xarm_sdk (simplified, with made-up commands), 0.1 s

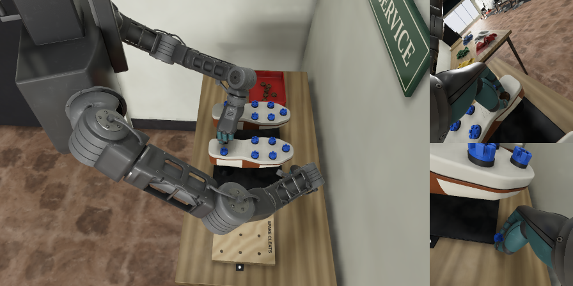R 571 -201 18, -25 -1 -97, 58 80 -16, 9, tips 15 30 124, 16 64 125, 6 43 70, -10 40 61. L 383 -37 169, -1 1 -100, 61 79 0, 10, tips 13 -28 124, 17 -62 125, 7 -44 66, -10 -41 58. Base. Camera 153 -757 1107, 16 60 -79, 96 -27 -1
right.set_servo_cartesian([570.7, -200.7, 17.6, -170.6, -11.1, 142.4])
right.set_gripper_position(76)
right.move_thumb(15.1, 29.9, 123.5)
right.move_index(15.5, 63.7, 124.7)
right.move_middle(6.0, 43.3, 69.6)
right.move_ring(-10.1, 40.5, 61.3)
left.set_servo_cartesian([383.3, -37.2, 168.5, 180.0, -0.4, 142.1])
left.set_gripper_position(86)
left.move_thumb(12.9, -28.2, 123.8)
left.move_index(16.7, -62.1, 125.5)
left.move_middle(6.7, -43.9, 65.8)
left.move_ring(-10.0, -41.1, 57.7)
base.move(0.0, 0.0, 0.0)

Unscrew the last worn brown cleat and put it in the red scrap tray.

right.set_servo_cartesian([570.7, -200.4, 17.5, -170.6, -11.1, 142.4])
right.set_gripper_position(0)
right.move_thumb(17.0, 49.2, 117.0)
right.move_index(18.4, 45.0, 117.8)
right.move_middle(6.0, 43.3, 67.6)
right.move_ring(-10.1, 40.5, 59.7)
left.set_servo_cartesian([384.0, -37.3, 168.6, 179.9, -0.4, 155.3])
left.set_gripper_position(0)
left.move_thumb(18.6, -48.3, 117.8)
left.move_index(19.2, -41.7, 117.8)
left.move_middle(6.7, -43.9, 63.2)
left.move_ring(-10.0, -41.7, 56.6)
base.move(-0.1, 0.0, 0.0)
